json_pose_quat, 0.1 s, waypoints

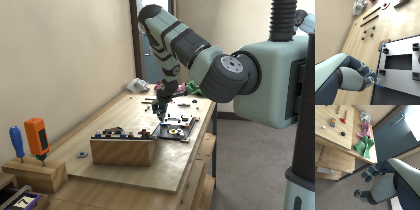R 371 -408 203, 1 0 -100, 100 1 1, 27, tips 12 19 104, 20 60 106, 5 59 106, -8 34 55. L 505 102 57, 0 -1 -100, -100 7 0, 0, tips 13 -37 104, 19 -42 105, 6 -41 105, -8 -34 50. Base. Camera -397 737 527, 77 -53 -35, -58 -81 -6
{"right": {"position": [0.371, -0.408, 0.203], "rotation": [0.003, 0.703, 0.712, 0.003], "gripper": 0.027, "thumb": [0.012, 0.019, 0.104], "index": [0.020, 0.060, 0.106], "middle": [0.005, 0.059, 0.106], "ring": [-0.008, 0.034, 0.055]}, "left": {"position": [0.505, 0.102, 0.057], "rotation": [0.005, 0.681, -0.732, 0.005], "gripper": 0.000, "thumb": [0.013, -0.037, 0.104], "index": [0.019, -0.042, 0.105], "middle": [0.006, -0.041, 0.105], "ring": [-0.008, -0.034, 0.050]}, "base": [0.000, 0.000, 0.000]}

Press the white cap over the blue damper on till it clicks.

{"right": {"position": [0.372, -0.408, 0.202], "rotation": [0.002, 0.699, 0.715, 0.002], "index": [0.021, 0.060, 0.106]}, "left": {"position": [0.504, 0.103, 0.047], "rotation": [0.007, 0.685, -0.728, 0.000], "thumb": [0.014, -0.046, 0.101], "index": [0.018, -0.038, 0.104], "middle": [0.005, -0.037, 0.102], "ring": [-0.008, -0.035, 0.048]}}
